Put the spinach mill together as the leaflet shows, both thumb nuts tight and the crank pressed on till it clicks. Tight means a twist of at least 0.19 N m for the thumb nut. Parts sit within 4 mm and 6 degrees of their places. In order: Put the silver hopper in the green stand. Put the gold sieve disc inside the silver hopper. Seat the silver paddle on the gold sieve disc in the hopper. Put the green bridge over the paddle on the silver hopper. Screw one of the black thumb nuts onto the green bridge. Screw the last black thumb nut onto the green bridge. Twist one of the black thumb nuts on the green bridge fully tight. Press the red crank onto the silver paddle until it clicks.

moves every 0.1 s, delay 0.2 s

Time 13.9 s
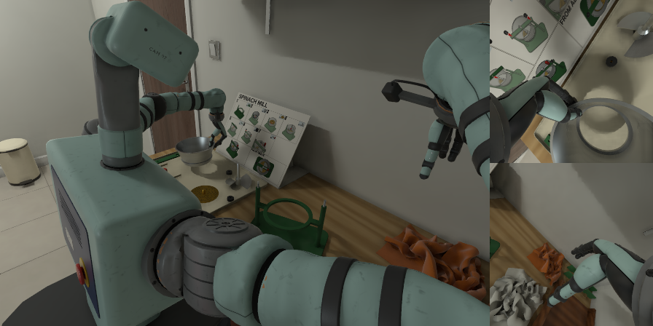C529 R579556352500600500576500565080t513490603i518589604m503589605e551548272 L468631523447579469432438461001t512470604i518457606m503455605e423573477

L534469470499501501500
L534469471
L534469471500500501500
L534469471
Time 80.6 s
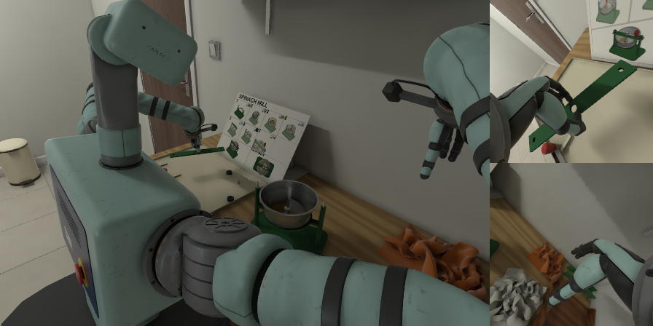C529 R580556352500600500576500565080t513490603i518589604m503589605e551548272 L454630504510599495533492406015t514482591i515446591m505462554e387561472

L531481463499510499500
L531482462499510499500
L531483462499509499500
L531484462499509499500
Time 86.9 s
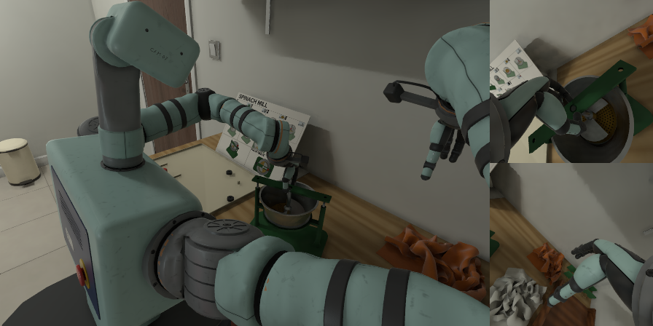C529 R580556352500600500576500565080t513490603i518589604m503589605e551548272 L532611412504599484454488412015t514482591i515446592m505462554e470563455

L498503500
L498504500
L498507500
L499509500t499497499i500505499
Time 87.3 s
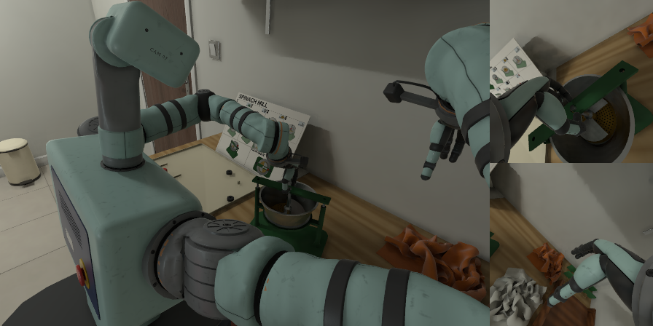C529 R580556351500600500576500565080t513490603i518589604m503589605e551548272 L532612412504598483454487412015t514482591i515446592m505462554e470564455

L499511500
L499510501t500497500
L499509501t500498500
hold
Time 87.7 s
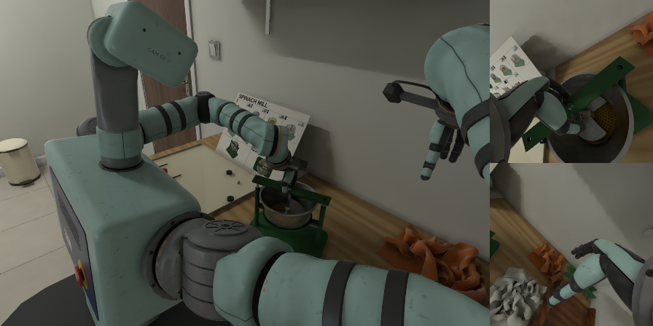C529 R579556351500600500576500565080t513490603i518589604m503589605e552548272 L532614411504598483454487412013t514480589i515449591m505462554e470566455

hold
hold
hold
hold
hold
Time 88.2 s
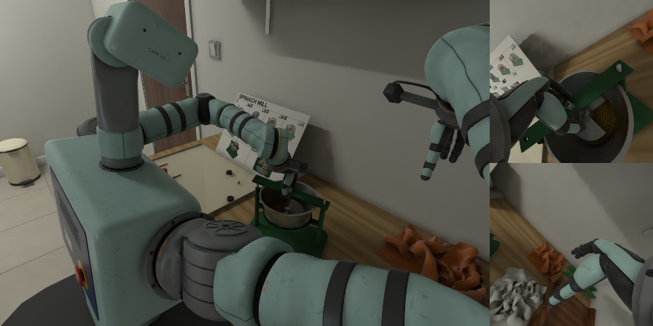C529 R580556351500600500576500565080t513490603i518589604m503589605e552548272 L532616411504598483454487412012t514480590i515448592m505462554e470567455

L499502501498500500500
L499501501495499500500e497510503
L499499501492499500500
L498497501490499501500
L498495501489498501500
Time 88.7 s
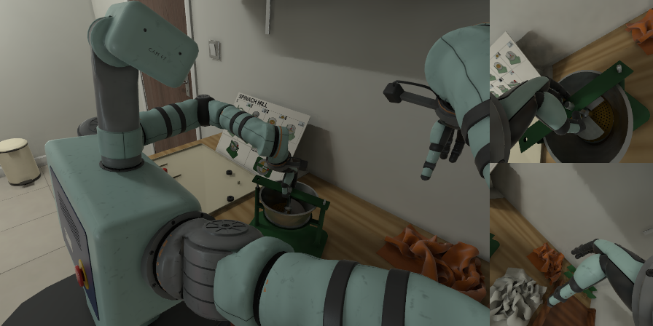C529 R580556351500600500576500565080t513490603i518589604m503589605e552548272 L532615411504597478454482413012t514480590i515448592m505462554e469569456

L498494500489498500500
L498494500492499500500
L498495500494499500500t500496499i501505498
hold
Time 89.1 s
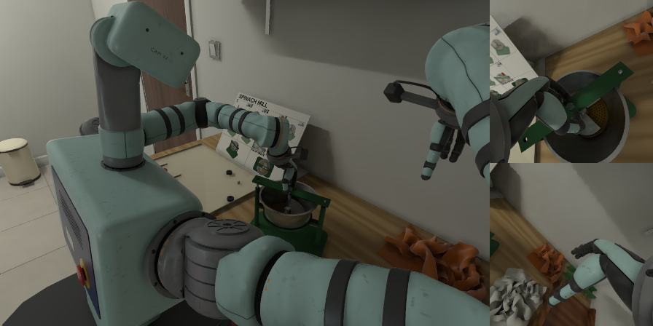C529 R580556352500600500576500565080t513490603i518589604m503589605e551548272 L532614411503593463456468416012t514480590i515449592m505462554e466572459

L499498500499500500500
hold
hold
hold
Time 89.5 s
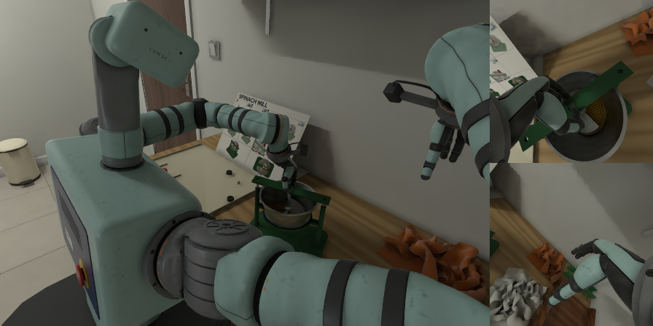C529 R580556351500600500576500565080t513490603i518589604m503589605e551548272 L532613411502591459457464417010t514478592i515449592m505462554e465572460

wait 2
L499497500497499500500
L499496500494499501500
L499496500494499502500
L499496500495499501500
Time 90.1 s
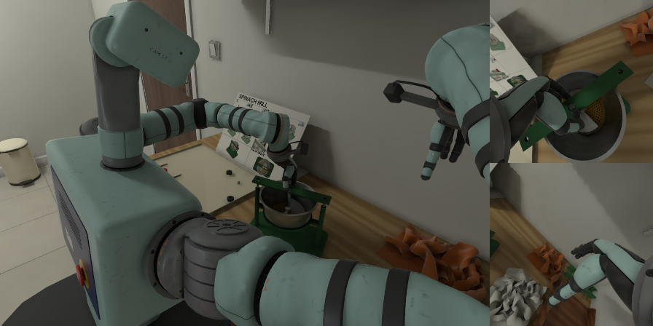C529 R580556351500600500576500565080t513490603i518589604m503589605e551548272 L532613411502590456457461418010t514478592i515449592m505462554e465572460

L498496499497500501500
hold
L498498500499500500500
hold
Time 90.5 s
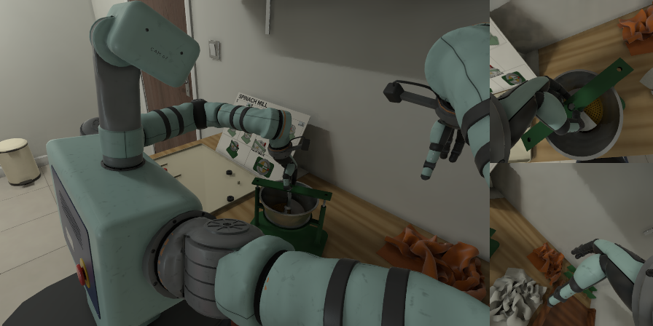C529 R580556352500600500576500565080t513490603i518589604m503589605e551548272 L532612411500587451459455420010t514478592i515449592m505462554e464573460

hold
hold
hold
L498498499499500502500
L498498499498501504500
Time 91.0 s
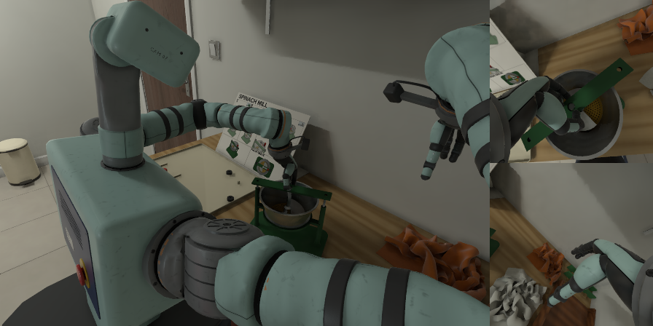C529 R580556352500600500576500565080t513490603i518589604m503589605e551548272 L532612411500587450459455421010t514478592i515449592m505462554e464573460

L499498499497501505500
L499499499496501505500
L498501500497501504500
L498503500
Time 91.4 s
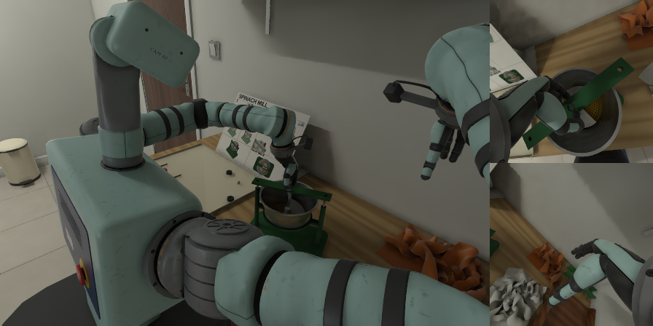C529 R580556352500600500576500565080t513490603i518589604m503589605e551548272 L532612410494585447461450423010t514478592i515449592m505462554e465573460

L498505499
L498508499
L499509500e501512498
L499508499
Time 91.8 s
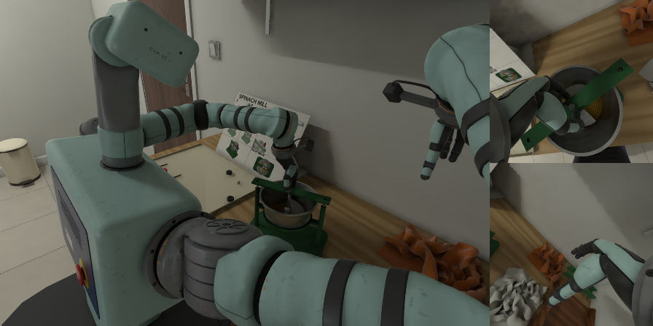C529 R580556352500600500576500565080t513490603i518589604m503589605e551548272 L531614410492584446462447424010t514478592i515449591m505462554e465573459

L498505499
L498503499
hold
hold
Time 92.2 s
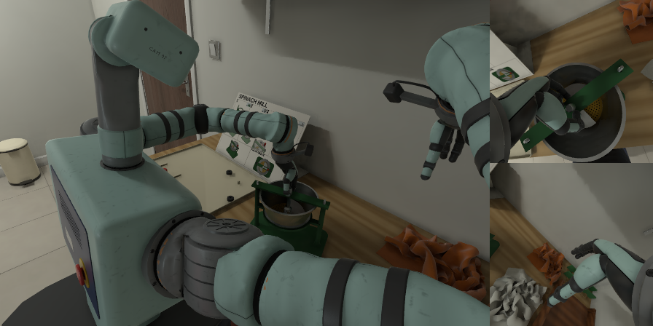C529 R580556352500600500576500565080t513490603i518589604m503589605e551548272 L531617410491584446462447424010t514479592i515449591m505462554e465577459

hold
hold
Lt501497497i501504500
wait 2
L499500499t500498498i500502499
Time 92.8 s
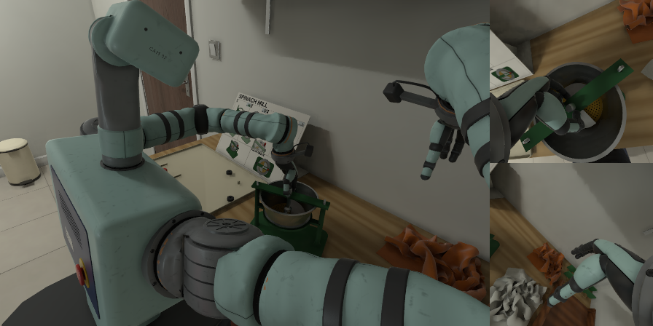C529 R580556352500600500576500565080t513490603i518589604m503589605e551548272 L531617410491584446462447424010t514479592i515449592m505462554e465577459

Lt499500500i500501499
Lt500501500i500500499
Lt500502500i500499499
Lt500503500i500498500
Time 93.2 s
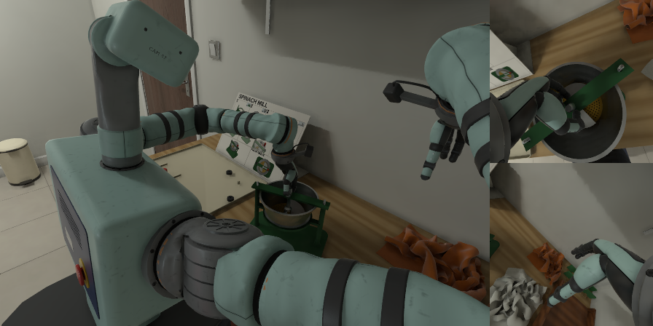C529 R580556352500600500576500565080t513490603i518589604m503589605e551548272 L531618410492584446462447424011t514478592i515448592m505462554e465577459

Lt499504500i499497500
Lt499508500i498488500m500500502
Lt498509500i498483499m500501506
Lt499505499i498486499m500502505
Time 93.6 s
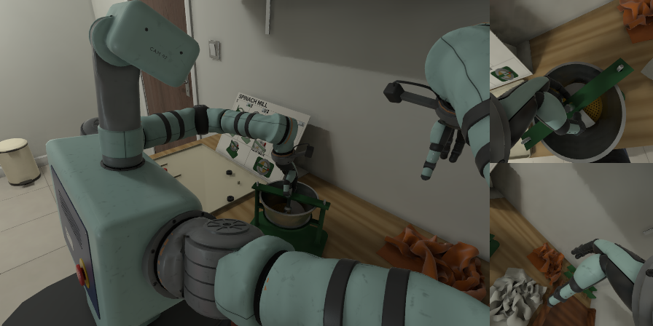C529 R580556351500600500576500565080t513490603i518589604m503589605e551548272 L531618410492584446462447424016t514482592i515446592m505462554e465577459

Li499495499m500500504
Li500501500m500500504
Lm500500504
L498492500m500500505
L498480500m500499505
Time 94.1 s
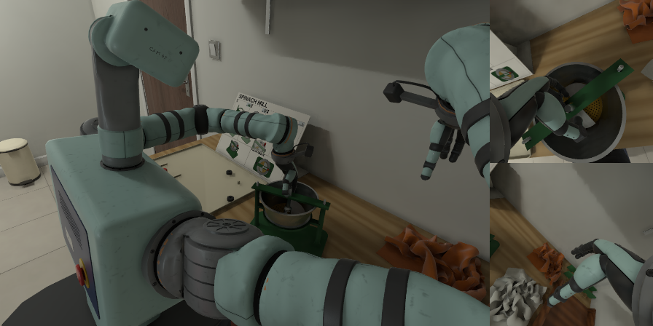C529 R580556352500600500576500565080t513490603i518589604m503589605e551548272 L531617410492584446462447424028t513488591i513432591m505463559e465577459

L499474500m500499502
L499476500m500500499
L498483500
L498491500
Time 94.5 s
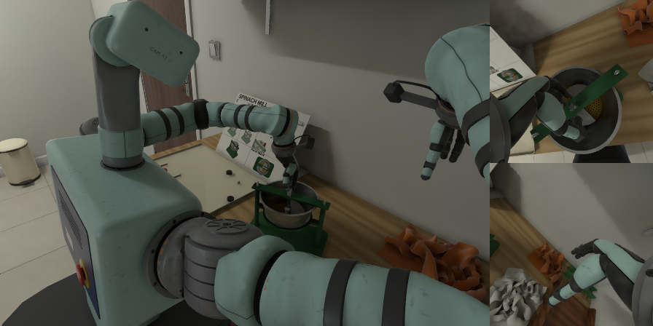C529 R580556352500600500576500565080t513490603i518589604m503589605e551548272 L531611410492584446462447424028t513488591i513433591m505463564e465572459

hold
hold
hold
Lt501500501i500499502
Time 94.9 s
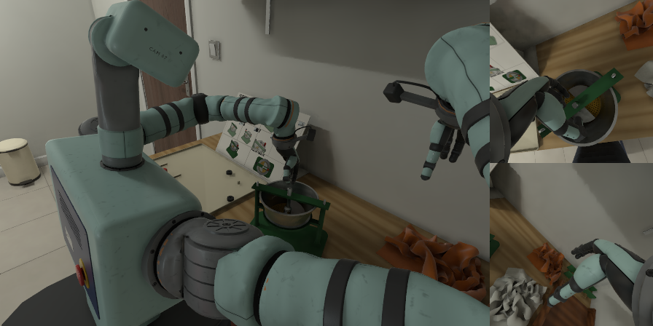C529 R580556352500600500576500565080t513490603i518589604m503589605e551548272 L531606410492584446462447424027t513488591i513433591m505464563e465568459

Lt501503506i500494508m499499509
Lt502510512i502486513m499492527
Lt501518512i503482511m498468540
Lt499519507i504486506m499449533
Lt499513502i503494501m499454517
Li502497500m500475503
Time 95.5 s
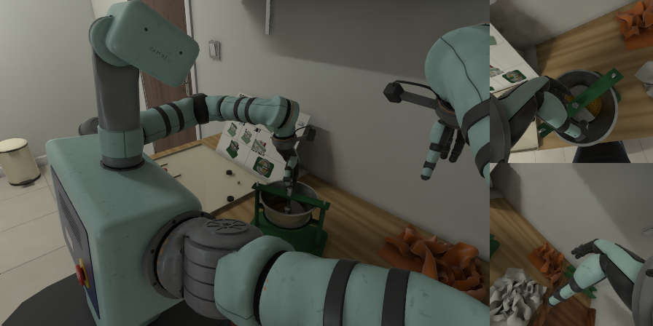C529 R580556351500600500576500565080t513490603i518589604m503589605e551548272 L531606410492584446462447424046t514497602i514419604m504457588e465568459

Lt499502499m500489499
hold
L494498505502502500500t499494501i500506501m500506500
L484497514505504499500t500489501i500512501m500512500e488501510
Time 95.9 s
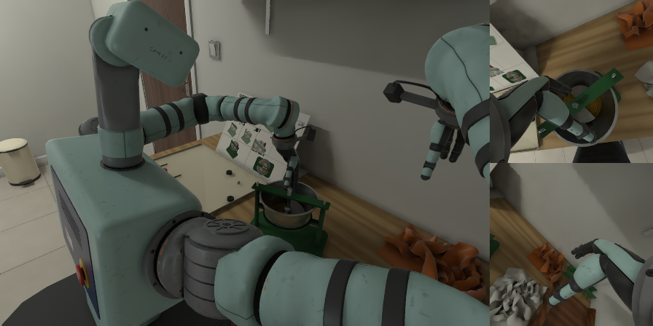C529 R580556352500600500576500565080t513490603i518589604m503589605e551548272 L531606410492584446462447424081t513510603i517412605m503413605e465568459

L475497524509506498500t500484501i500514501m500512500e479501516
L468497530511508497500t500486501i500511500m500512500e471499520
L464499533512509497500t500488500i500510500m500512500e466500521
L464502534513509497500t500494500i500510500m500512500e463503520
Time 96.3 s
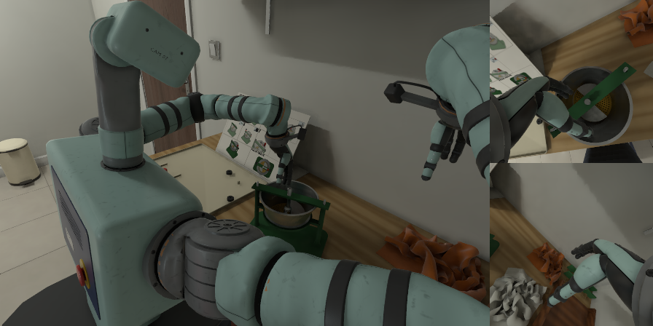C529 R580556351499600500576500565080t513490603i518589604m503589605e551548272 L526606416490588453457454423066t513500604i517423606m503421605e460568463

L465505534513508497500t500495500i500504500m500505500e461507518
L465509533512508497500t500496500i500505500m500504500e458512516
L465515532512508496500t500496500e455518513
L466520531511507496500t500499500i500502500m500501500e452522510
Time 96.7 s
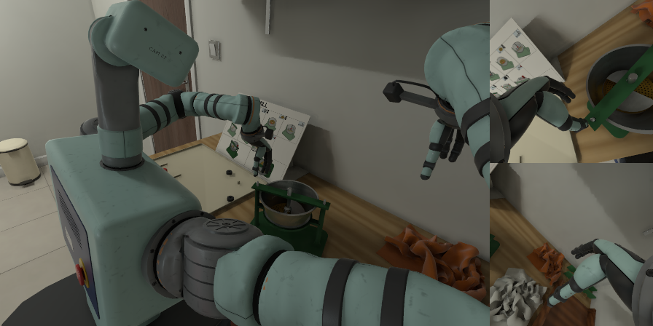C529 R580556352500600500576500565080t513490603i518589604m503589605e551548272 L510608432491596472444472422044t513490605i517433606m503434605e443569472

L469524529510507497500t500494499i500505499m500503499e454525505
L472529526510506497500t500499500i500501500m500501500
L476532521508504497500t500499500i501500500
L482533516506503497500
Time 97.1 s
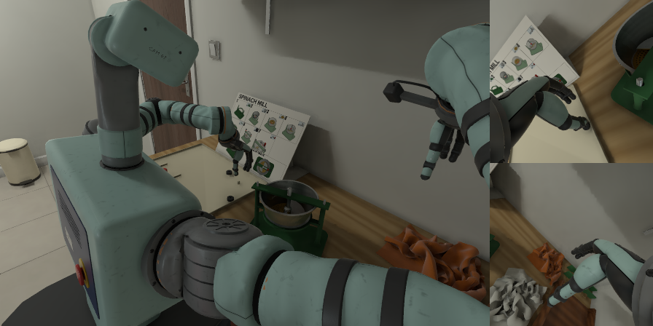C529 R580556352500600500576500565080t513490603i518589604m503589605e551548272 L496617446495599489434488426038t513486605i517436606m504435605e422579477

L488533511504503498500i500499500
L492532506503502499500
L495529503
L497522501501500499500
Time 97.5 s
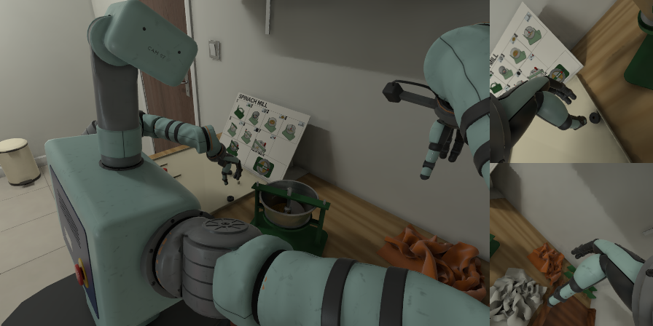C529 R580556352500600500576500565080t513490603i518589604m503589605e551548272 L489632454499600498430498429036t513485604i518436606m504436605e407588475

L499513500
L499506500
L499502499
hold
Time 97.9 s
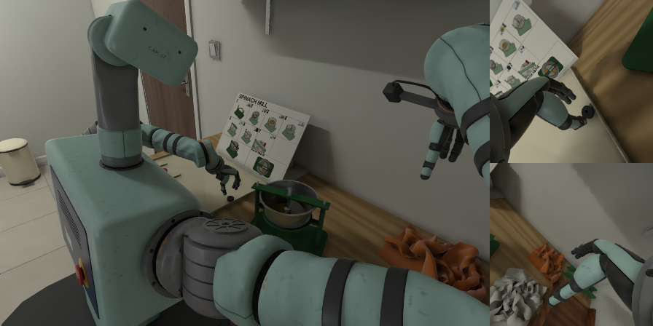C529 R580556352500600500576500565080t513490603i518589604m503589605e551548272 L488642456500600500429500429037t513485605i517436605m504436605e404595474

hold
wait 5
L500499500
hold
hold
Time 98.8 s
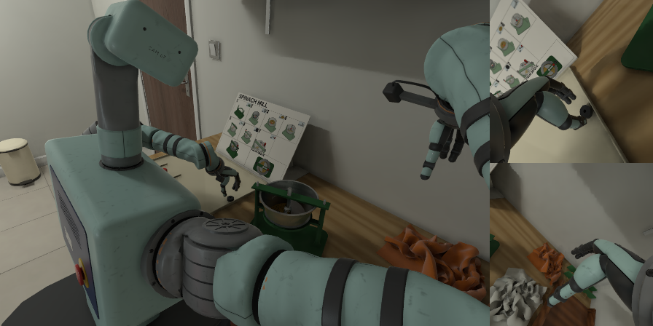C529 R580556352500600500576500565080t513490603i518589604m503589605e551548272 L488643455500600500429500429037t513485605i517436605m504436605e404595473

hold
L499506499
L499514499
L499514500
L499511500
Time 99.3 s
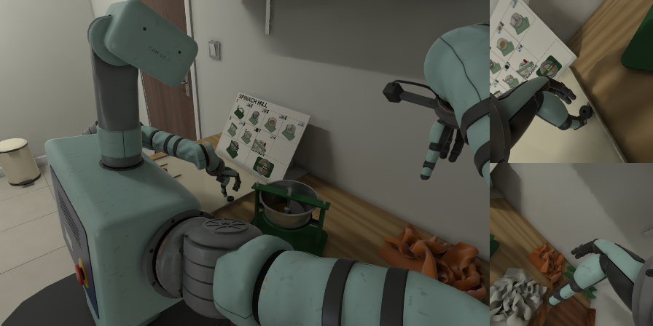C529 R580556352500600500576500565080t513490603i518589604m503589605e551548272 L488645455500600500429500429037t513485605i517436605m504436605e404596473

L499507499
hold
L499500500
L499499500
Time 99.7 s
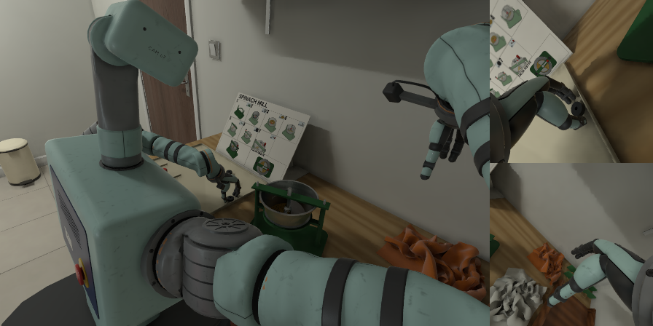C529 R580556352500600500576500565080t513490603i518589604m503589605e551548272 L488650455500600500429500429037t513485605i517436605m504436605e404600472

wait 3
Lt500495500i500506500m500505500
hold
Lt500495500m500505500
Lt500495500i500506500m500505500
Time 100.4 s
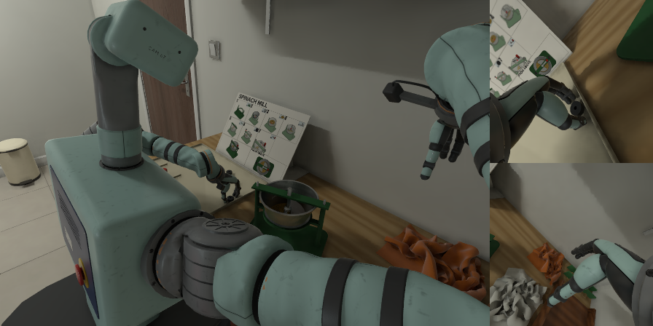C529 R580556352500600500576500565080t513490603i518589604m503589605e551548272 L488650455500600500429500429035t513485605i517437606m504437605e404600472

Lt500496500i500506500m500505500
Lt500495500i500506500m500505500
Lt500500499i500501500m500505500
Lm500505500
